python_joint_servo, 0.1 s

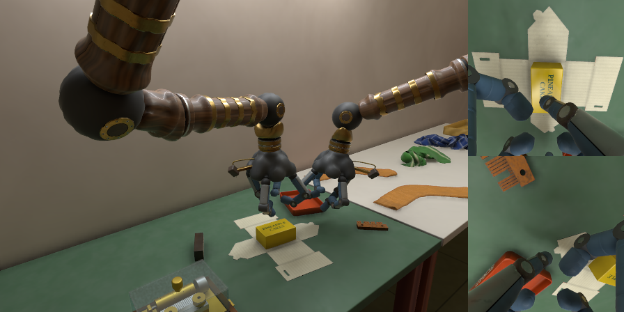R joints 27 56 -108 75 67 -57 -36, 642 -5 55, -1 21 -98, -4 98 21, 14, tips 0 0 179, 35 0 132, 0 34 132, -34 0 132. L joints 56 46 -106 98 45 -83 -65, 570 176 97, -1 -2 -100, 43 90 -2, 15, tips 0 0 179, 34 0 132, 0 -35 133, -34 0 132. Torso joints 596. Base. Camera -136 342 496, 95 -9 -31, -11 -99 -5
right.servo_j([0.463, 0.982, -1.879, 1.311, 1.162, -0.999, -0.624])
right.gripper.move(0.014)
right.move_thumb(0.000, 0.000, 0.179)
right.move_index(0.035, 0.000, 0.132)
right.move_middle(0.000, 0.034, 0.132)
right.move_ring(-0.034, 0.000, 0.132)
left.servo_j([0.983, 0.804, -1.854, 1.711, 0.785, -1.456, -1.132])
left.gripper.move(0.015)
left.move_thumb(0.000, 0.000, 0.179)
left.move_index(0.034, 0.000, 0.132)
left.move_middle(0.000, -0.035, 0.133)
left.move_ring(-0.034, 0.000, 0.132)
torso.move(0.596)
base.move(0.000, 0.000, 0.000)

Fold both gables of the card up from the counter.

right.servo_j([0.422, 0.958, -1.876, 1.272, 1.149, -0.979, -0.612])
right.move_thumb(0.000, 0.001, 0.179)
right.move_middle(0.000, 0.034, 0.133)
left.servo_j([1.122, 0.796, -1.897, 1.718, 0.824, -1.414, -1.176])
